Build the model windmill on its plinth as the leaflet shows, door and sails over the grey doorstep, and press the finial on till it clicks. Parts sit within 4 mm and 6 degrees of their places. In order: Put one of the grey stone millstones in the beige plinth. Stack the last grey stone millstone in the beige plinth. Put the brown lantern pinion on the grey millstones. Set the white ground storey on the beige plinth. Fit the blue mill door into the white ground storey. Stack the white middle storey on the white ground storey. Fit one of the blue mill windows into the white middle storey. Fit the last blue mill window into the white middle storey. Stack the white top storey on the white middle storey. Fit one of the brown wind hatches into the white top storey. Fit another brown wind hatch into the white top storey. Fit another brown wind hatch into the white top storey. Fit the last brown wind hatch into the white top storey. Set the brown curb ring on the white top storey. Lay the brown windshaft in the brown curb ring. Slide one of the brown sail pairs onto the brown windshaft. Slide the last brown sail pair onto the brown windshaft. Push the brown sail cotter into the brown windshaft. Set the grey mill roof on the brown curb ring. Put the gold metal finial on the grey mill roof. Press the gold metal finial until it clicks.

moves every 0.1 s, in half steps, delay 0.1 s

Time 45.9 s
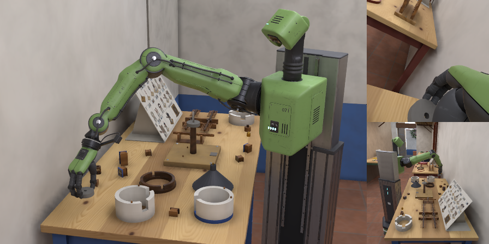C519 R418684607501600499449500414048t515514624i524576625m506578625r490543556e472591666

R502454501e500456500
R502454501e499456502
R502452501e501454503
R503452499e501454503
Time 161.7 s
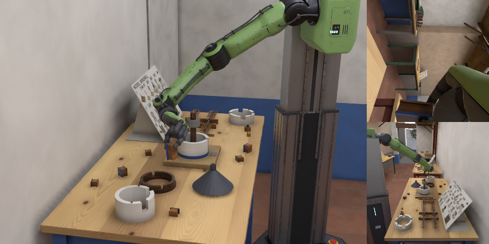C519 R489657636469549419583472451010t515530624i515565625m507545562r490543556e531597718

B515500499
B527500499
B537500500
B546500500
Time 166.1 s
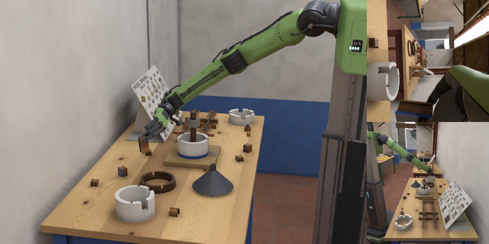C519 R462662660426556462526473407010t515529624i515565625m507545562r490543556e548598705

R481522486513530482500
R482514491515530483500
R485510498514532485500
R489504503516532486500
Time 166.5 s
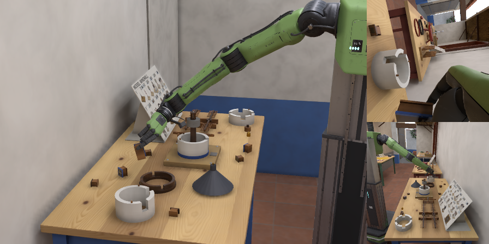C519 R458667658428568485502480402010t515529624i515565625m507545562r490543556e548597706

R495500508515532488500
R500496512515532491500
R505494515514534492500
R512494519516534493500
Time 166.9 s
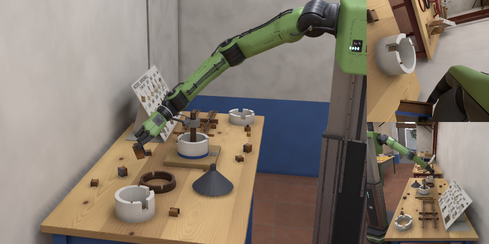C519 R458667661433574510477493403010t515529624i515565625m507545562r490543556e546591709

R518496523515534495500
R525496525514536497500
R532496527513536499500
R539496532510536499500
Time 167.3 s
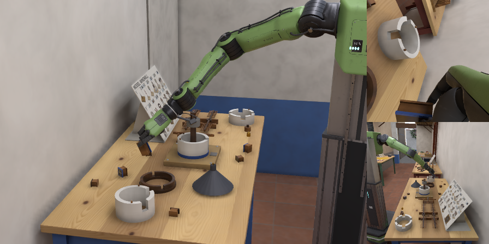C519 R462667667441573534452503412010t515530624i515565625m507545562r490543556e544586711

R546500536509536501500
R551502539508536503500t499513496i502487496
R556504542508538503500
R560504544507538504500
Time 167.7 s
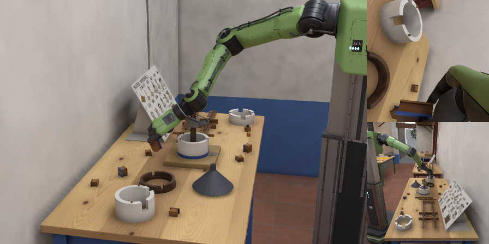C519 R472666675453570553430507428010t515529624i515565625m507545562r490543556e544582713

R564506545507536504500
R566506546506536506500
R566506549506538506500
R568506550505538508500
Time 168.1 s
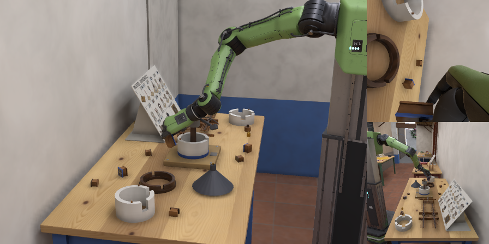C519 R486667686466567567413506450010t514529624i515565625m507545562r490543556e546583716

R570506551503538507500
R570504551505536508500
R570504551505536508500
R569504552504536509500t502513497
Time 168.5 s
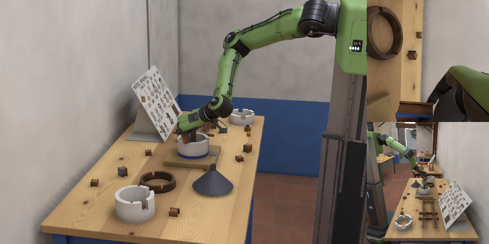C519 R501668697482563575403502476010t514529624i515565625m507545562r490543556e551586720

R568502554504536512500
R563500558506536513500
R559500560506534513500
R550500560505530515500
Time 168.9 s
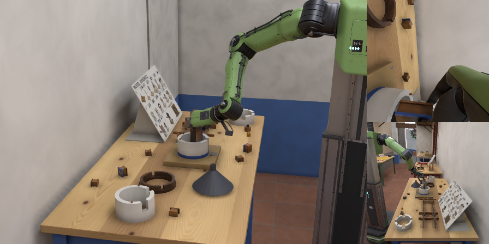C519 R515668710497561579400493502010t515529624i515564625m507545562r490543556e557590724

R538498557505526515500
R524498548506518513500
R514498535504512509500
R506498518501506506500
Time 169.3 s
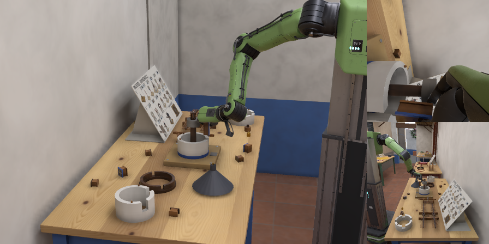C519 R523668722504558581403482518010t515529624i515564625m507545562r490543556e562590727

hold
hold
hold
R500504500t500514496i502488497
R500514500e500516500
